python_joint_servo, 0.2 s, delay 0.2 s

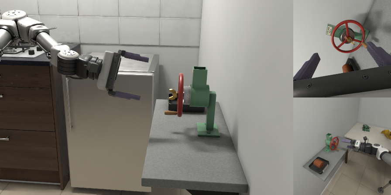R joints -98 108 90 145 -10 -45 138, 715 114 163, 98 0 -18, -15 -52 -84, 110. Torso joints 597. Base. Camera 811 -800 421, -8 94 -33, 100 9 1
arm.servo_j([-1.705, 1.878, 1.572, 2.538, -0.180, -0.790, 2.412])
arm.gripper.move(0.110)
torso.move(0.597)
base.move(0.000, 0.000, 0.000)

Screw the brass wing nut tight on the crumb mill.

finish()
